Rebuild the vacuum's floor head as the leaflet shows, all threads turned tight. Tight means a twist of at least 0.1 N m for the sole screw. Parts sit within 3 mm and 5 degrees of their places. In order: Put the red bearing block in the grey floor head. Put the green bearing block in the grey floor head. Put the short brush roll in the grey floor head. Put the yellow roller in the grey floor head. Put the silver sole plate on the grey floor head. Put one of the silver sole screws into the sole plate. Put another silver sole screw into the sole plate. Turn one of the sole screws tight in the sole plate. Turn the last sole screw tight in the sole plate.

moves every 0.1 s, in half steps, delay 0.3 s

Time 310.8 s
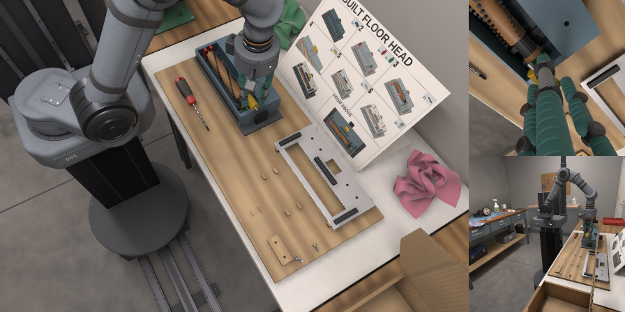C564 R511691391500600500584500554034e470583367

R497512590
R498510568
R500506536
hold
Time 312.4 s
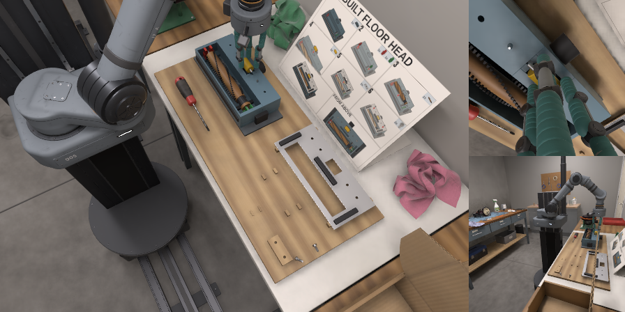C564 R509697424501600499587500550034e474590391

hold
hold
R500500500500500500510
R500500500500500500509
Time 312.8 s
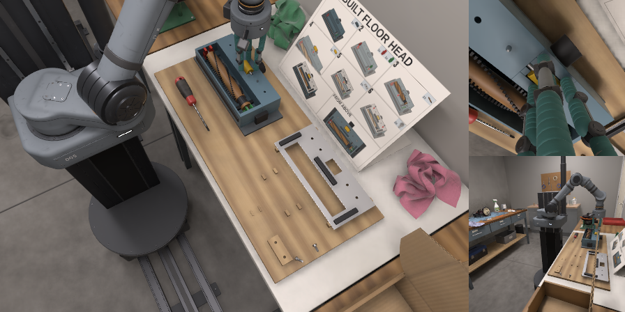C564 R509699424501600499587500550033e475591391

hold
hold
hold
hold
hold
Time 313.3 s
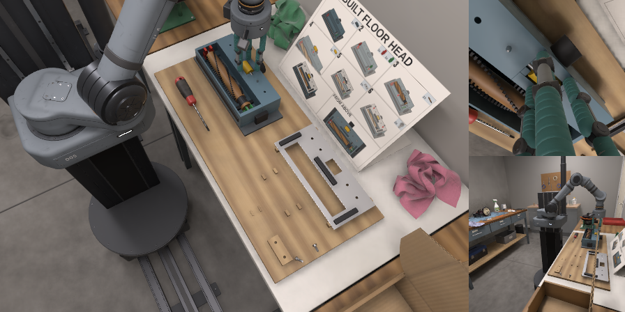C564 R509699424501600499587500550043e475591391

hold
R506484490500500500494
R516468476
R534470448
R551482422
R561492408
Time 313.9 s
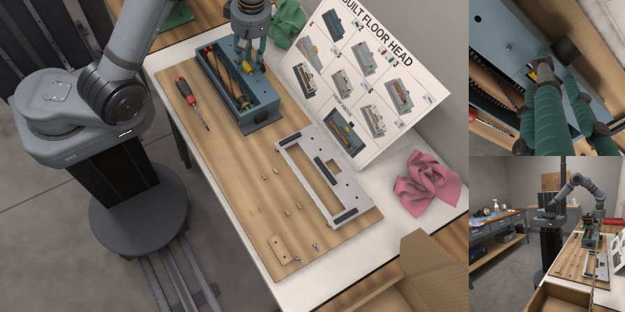C564 R509699424500600499587500550043e474591390

R563498406500502500500
R561502408500502500500
R559506408
R561508406500500500500
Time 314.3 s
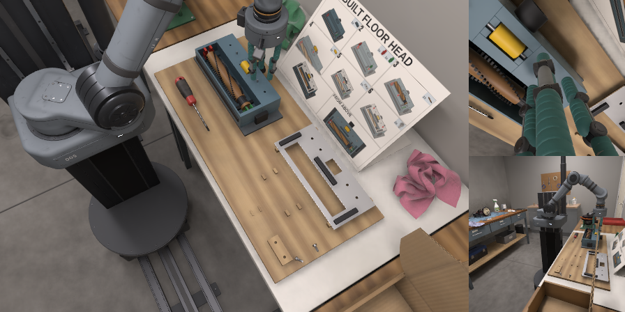C564 R520693408501600499587500550037e478589380

R561510404
R561512406
R561514408
R561518410500502498500
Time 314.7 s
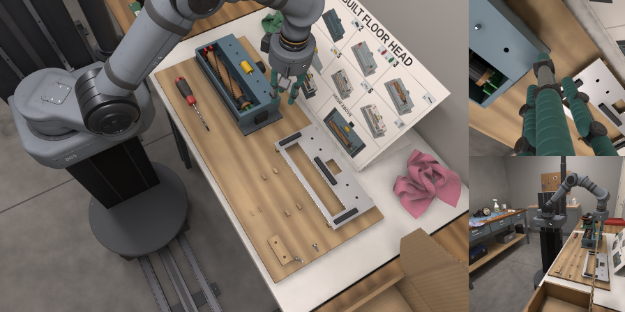C564 R533694388500600500587500549037e485593369

R561522408
R559526408
R557528412500500500500
R548528426
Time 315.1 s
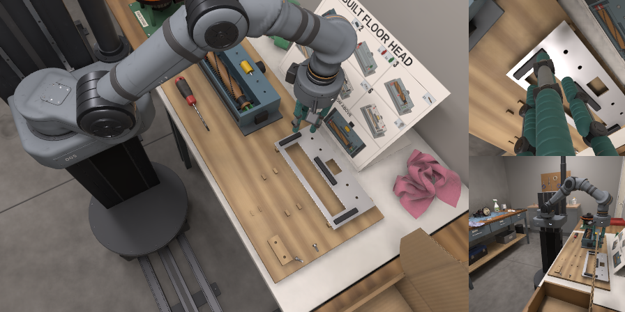C564 R546697368500600500587500549037e493600358

R538526444500500498500
R522514472
R508504490
hold
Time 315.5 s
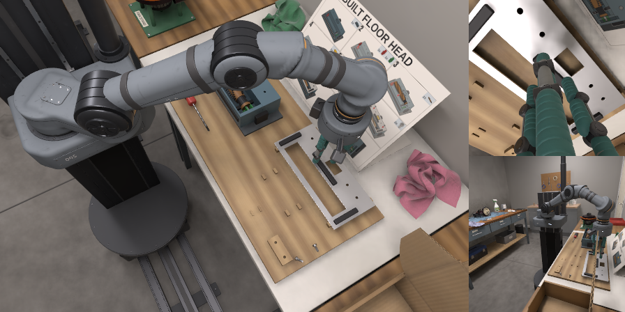C564 R557702351499600500588501548037e502613349

hold
R500514502
R498528502
R498532502498500500500
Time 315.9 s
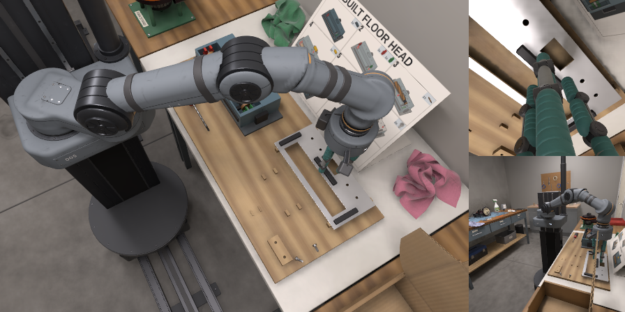C564 R561705346500600501588500548037e504617347

R498528502
R500516502
hold
R500500500
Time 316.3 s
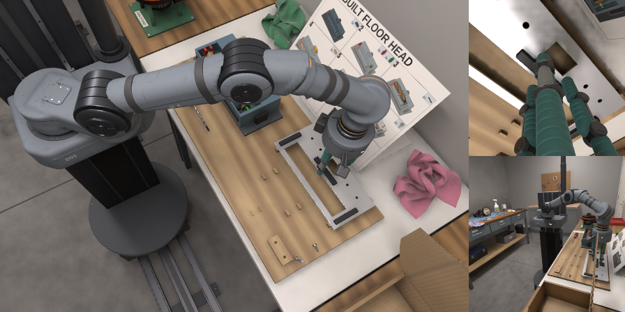C564 R561710346500600500588500548037e504618347

R500500500500500500483
hold
hold
hold
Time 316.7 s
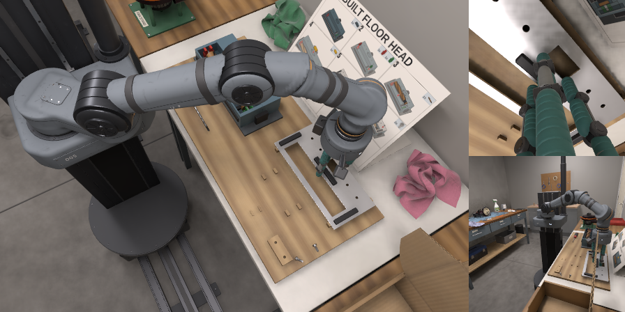C564 R560712346500600499587500548037e505619347

hold
hold
hold
R500500500500500500495
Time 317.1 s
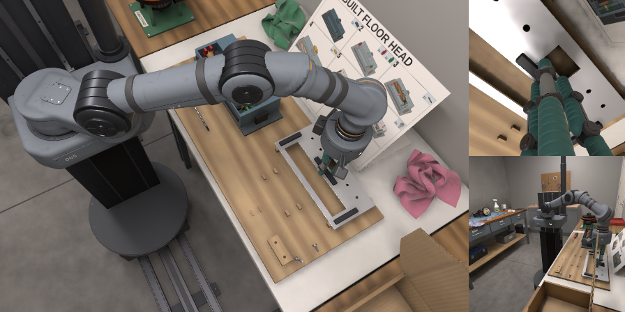C564 R561712346500600499587500548023e505619347

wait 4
R496478506500500500490
R488454516
R472438536
R458438556
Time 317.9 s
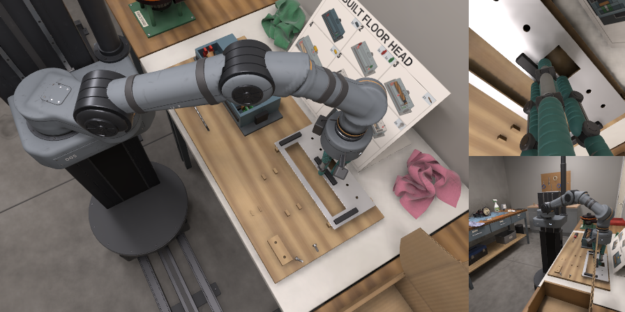C564 R561712346500600499587500549022e505619347

R448446568
R444456574
R439466578
R437474580e460452544
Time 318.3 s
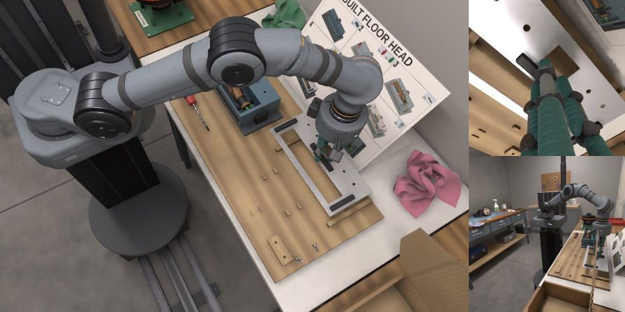C564 R555701353501600499587500549022e499608351

R437480582
R439482582
R439486582
R437490580
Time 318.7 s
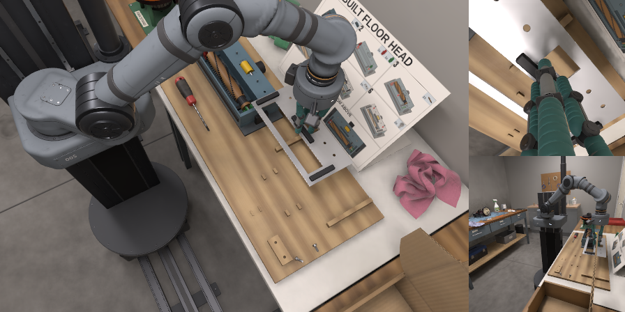C564 R544694368501600499587500549022e489595359

R437492582
R437494582
R437496582
R437498582
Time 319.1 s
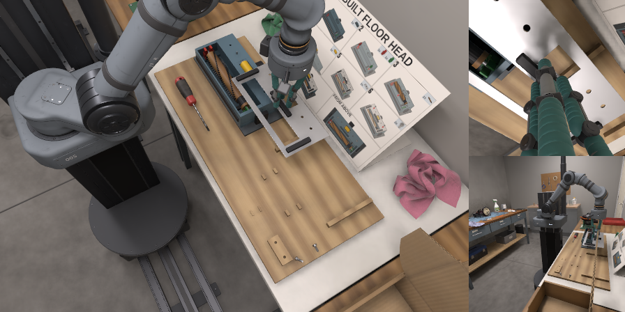C564 R529690387501600499587500548022e480588368

R437500582
R439504578
R450504568502498502500
R462504550
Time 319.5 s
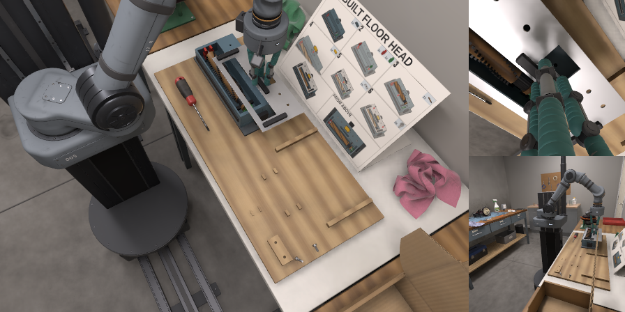C564 R515690405500600499587500548022e473585377

R480502526
hold
hold
hold
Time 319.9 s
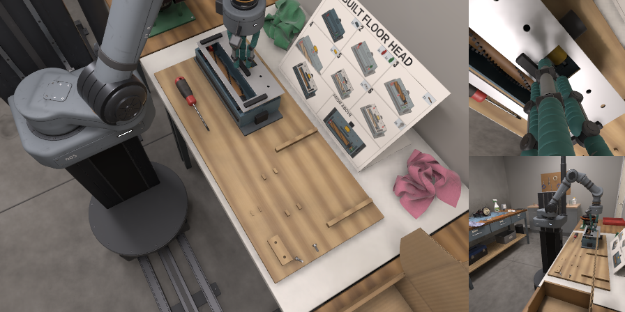C564 R504691420500600500587500549022e469585385

hold
hold
R500508500
R500518500498500500500
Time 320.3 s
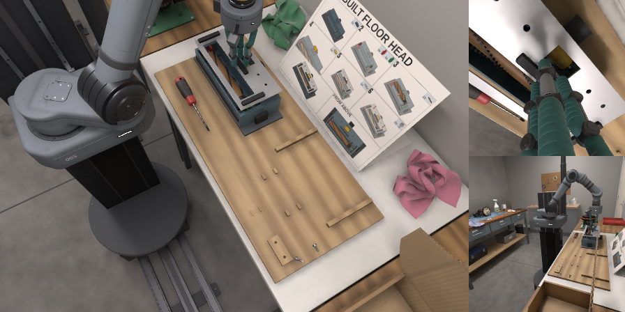C564 R503691421499600500587500549022e469585386

R498520498
R498516500
R498514498
R500512498
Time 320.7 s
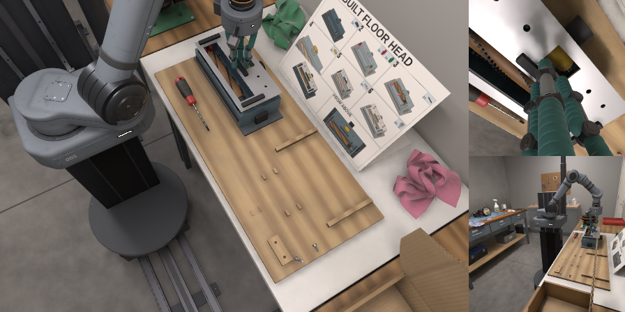C564 R503693420499600500587501549022e469585387

R500512500
R500510500
R500506500
hold
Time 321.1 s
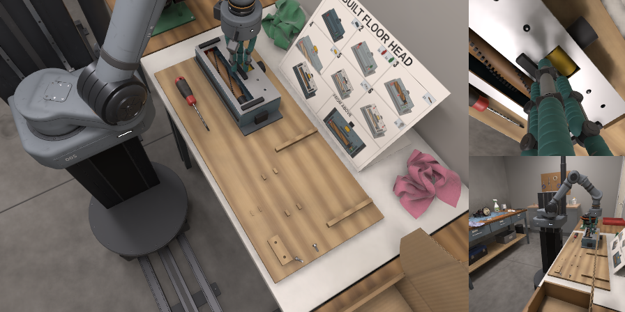C564 R503697420499600499587501549022e470587388

hold
R500502500500500500510
R500502500500500500508
hold
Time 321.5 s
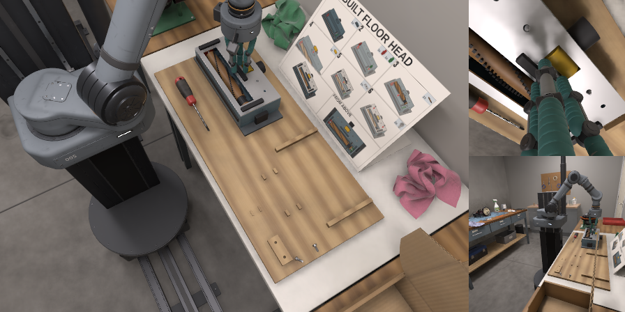C564 R503698420500600499587501549022e471587388

hold
hold
hold
R506484492498508500500
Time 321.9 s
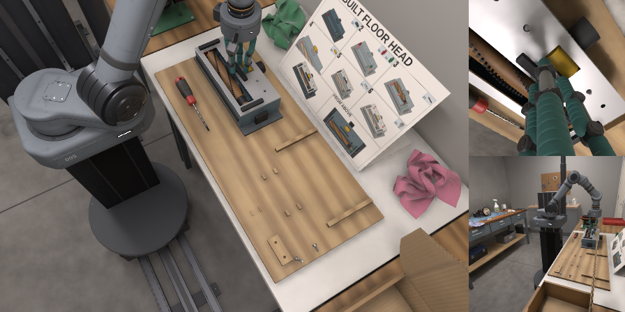C564 R503698420500600499587501549029e471587388

R510466478496518498500
R516464454494536496500
R522474430492554492500
R526486426490562490500
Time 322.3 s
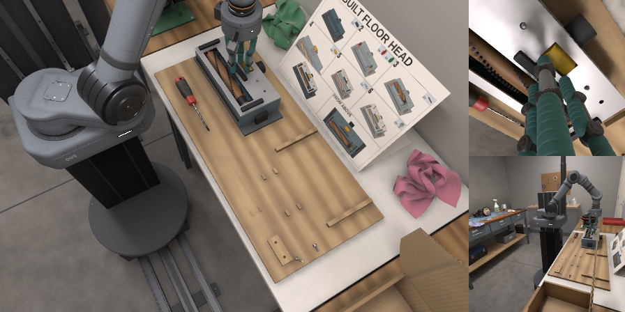C564 R504695419500600499589501546030e471587388

R526492430490562490500
R524496436490562488500
R520498440490562486500
R518500444492562486500
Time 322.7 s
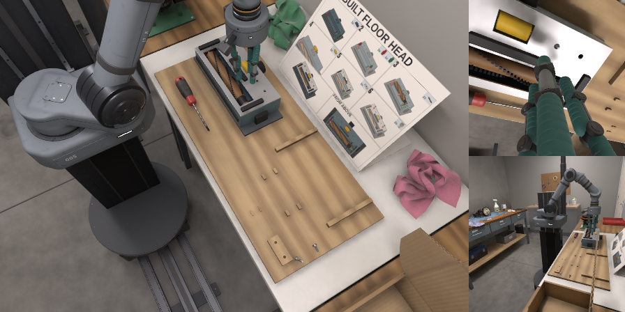C564 R508691407504600493599497513030e469583381

R520500446494562484500
R520502446494560482500
R518502448494560480500
R516502450494560480500
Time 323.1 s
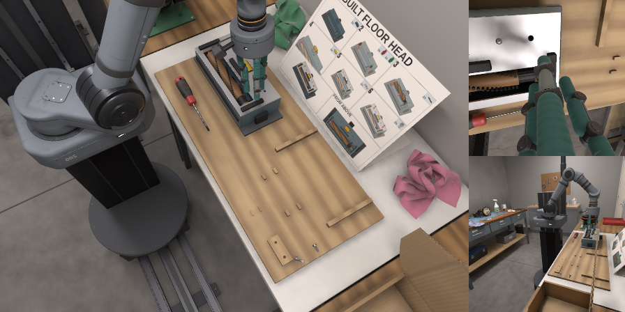C564 R513690392508598484592486462030e469582377

R516502452496560478500
R518504452496560476500
R516504452496560476500
R516504454498560474500
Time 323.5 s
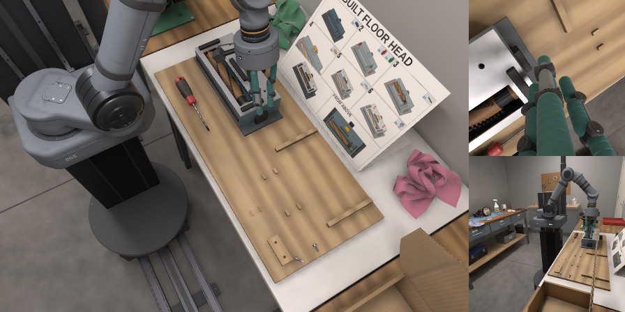C564 R517691381513596475563473427030e470582374

R516506454498558472500
R516506454500558472500
R516504456500556470500
R516504456500556468500
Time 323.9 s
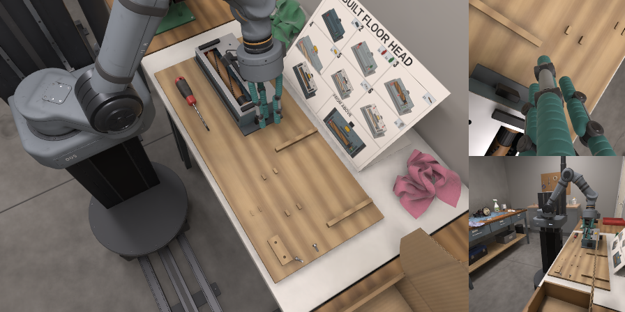C564 R521692371518593467519463409030e471583372

R516506456502556468500
R516506454504556466500
R516508456504554466500e512508494
R514508456504552464500
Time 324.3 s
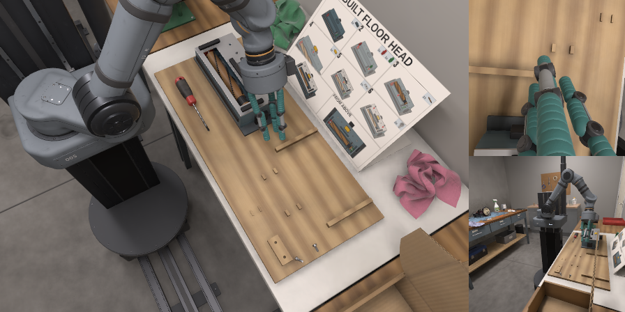C564 R525693362522589460478464409030e473585371

R516508458504552464500
R514508454504552462500
R516508454504552460500
R516508454506550460500
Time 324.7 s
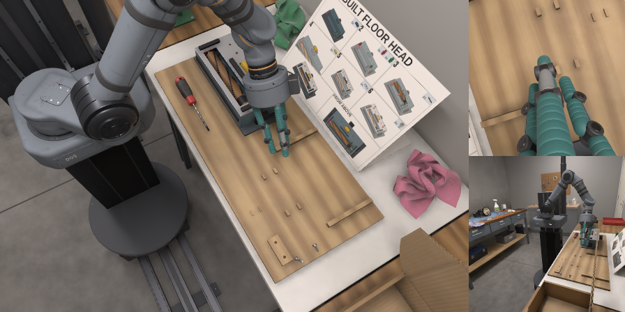C564 R529694351526584452432481429030e476587369

R516510454508548460500
R516510452508548458500
R518512452508548456500
R518512452508546456500
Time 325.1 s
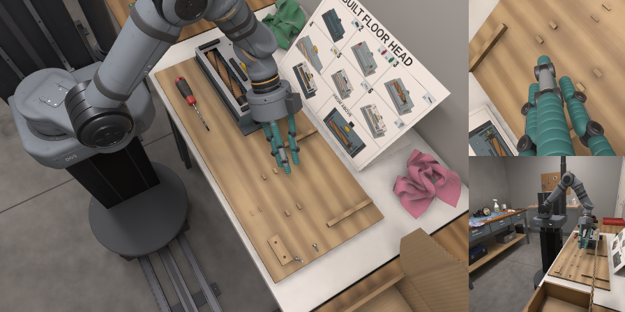C564 R532696341530578445408507461030e478591366

R516512452508544456500
R516512454508538458500e496542472
R516514458508532462500e472558458
R514514458508530464500
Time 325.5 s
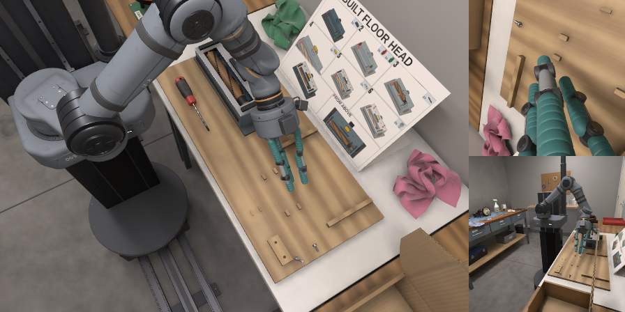C564 R536699332533572439407535491030e481597362

R514516454508532462500
R518518452510532460500
R520524448510532458500
R520526444510532456500
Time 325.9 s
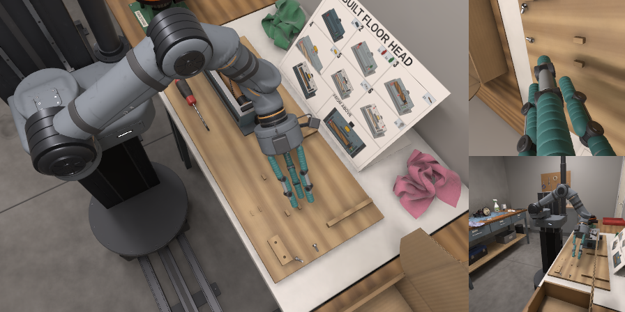C564 R540702321536565433425563521030e477609354

R520530442510530456500
R522532446510524460500
R516524460506516472500
R508510482
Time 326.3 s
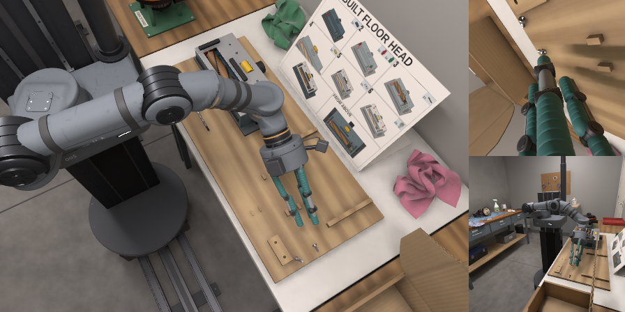C564 R544707310538559429455579542030e467634346

hold
hold
hold
R502502496500500500490
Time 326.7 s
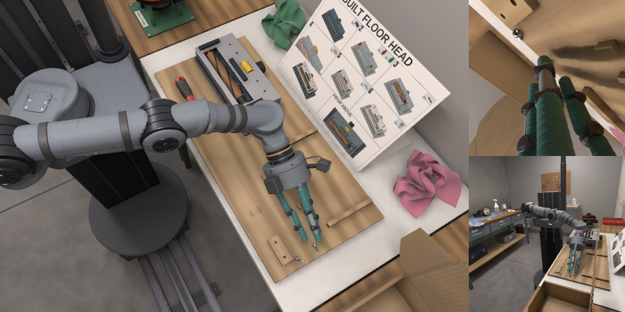C564 R546711303539556427473583549030e462653342

R504508486498500498500
R506514474496500496500
R506518474496500498500
R506518482
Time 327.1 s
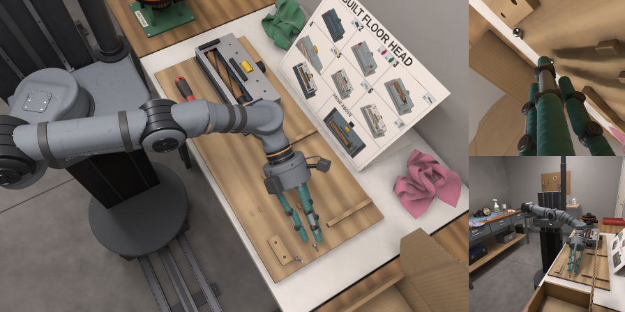C564 R546712303540556427473583549025e462653342

R506510494
R502506496
hold
hold
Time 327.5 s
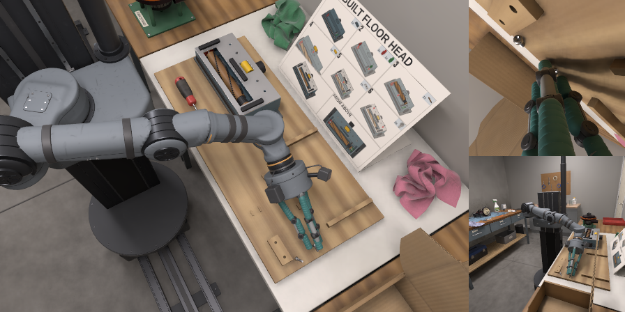C564 R548715298541553426474585547020e463658340

R500504500e498514500
R500502502e494516500
hold
hold
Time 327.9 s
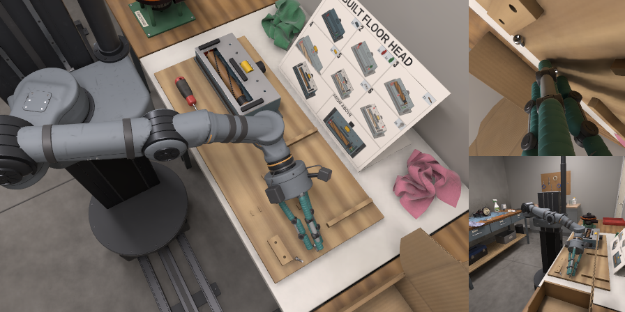C564 R548715298541553426474585547020e463659340

hold
R500502502500500500490
hold
hold
R500500500
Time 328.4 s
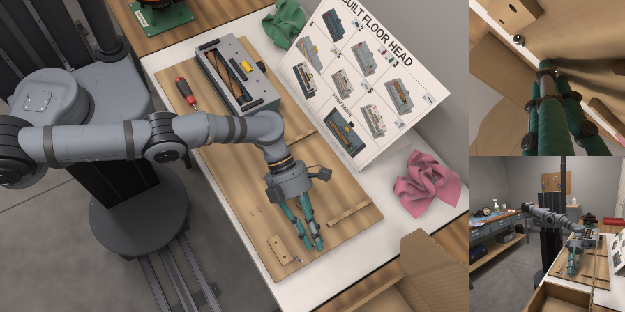C564 R548715298541553426474585547020e462661340

hold
hold
hold
R500500500500500500506
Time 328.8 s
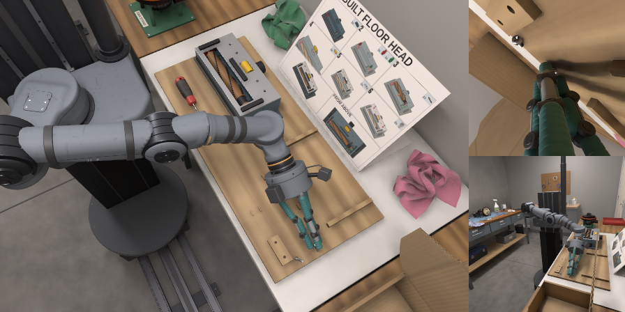C564 R548715299541553426474585547013e462661340

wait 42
R500500500500500500490
R500498500
R500496500
R500494500
R500492500500500500506
R500494500
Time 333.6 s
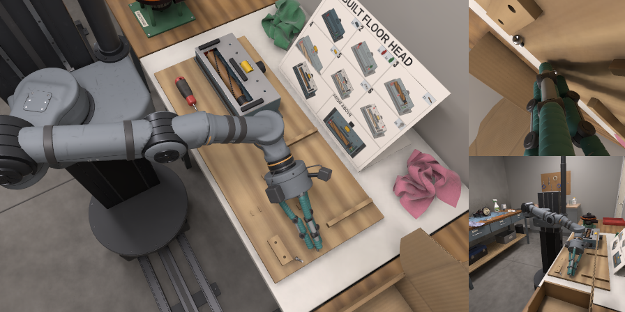C564 R548715299541553426474585547013e462661340

R500496500
hold
hold
hold
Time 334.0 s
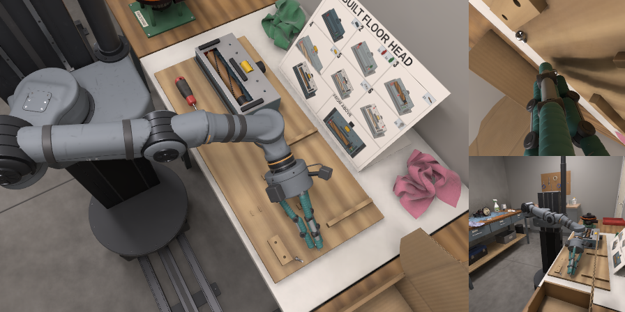C564 R548713299541553426474585547013e462660340

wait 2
R494480518498494510500
R490460542496486522500
R484450568496480536500
R479456584494474546500
R479466588492468550500
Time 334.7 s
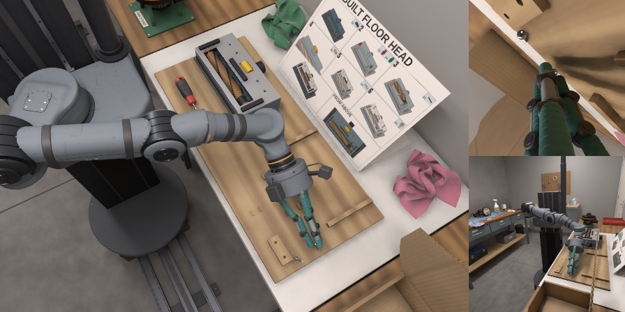C564 R547712300541554426471584546013e462658340

R479472584494464552500
R479476580496464552500
R479482576496464550500
R482486572496460548500
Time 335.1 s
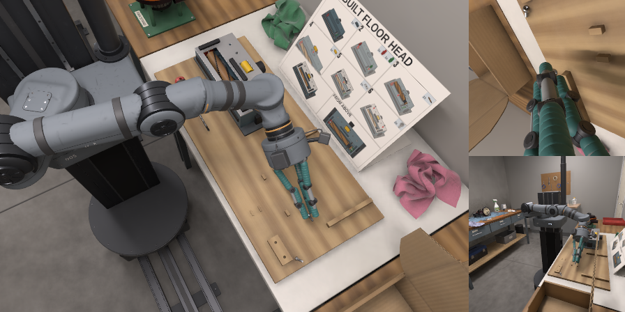C564 R543702316537562431439572532013e462643348

R484486570496458548500
R482486570498458546500
R484488570500458544500
R484490568500456544500
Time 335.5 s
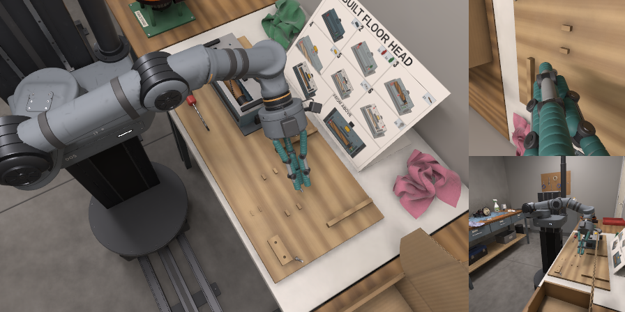C564 R539698333531572438411544508013e465631354

R484490568502454544500
R484490568502454542500
R482490570504452540500
R482492572504450538500
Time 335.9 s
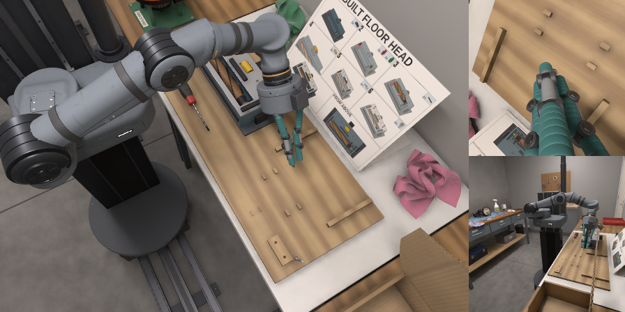C564 R535696346525579444403516480013e468622359

R482492570506450538500
R482494572506450536500
R481494576508448534500
R479494580508448532500
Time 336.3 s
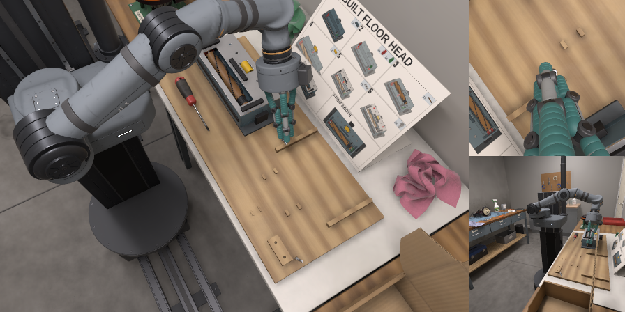C564 R531693363517587454419485443013e472616364

R479494586510448532500
R479496594512448530500e518500542
R477500596512450528500
R477502586510458522500
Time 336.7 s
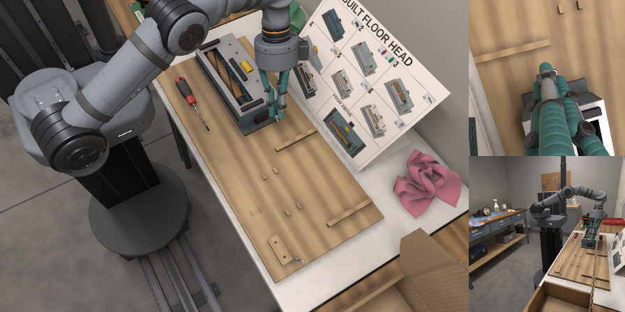C564 R526692380509593463453472417013e475612371

R484502568506470514500
R490504536504484506500
R498502510
hold
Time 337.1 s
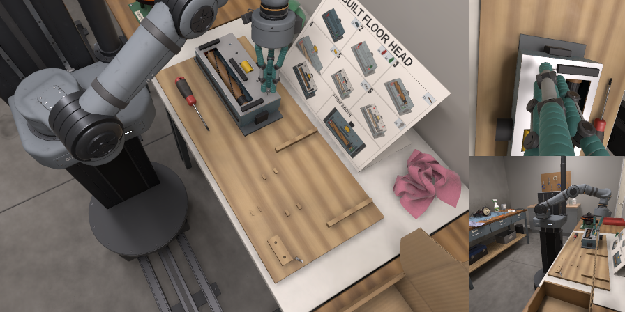C564 R522691400501596472492473404013e478612381

hold
hold
hold
hold
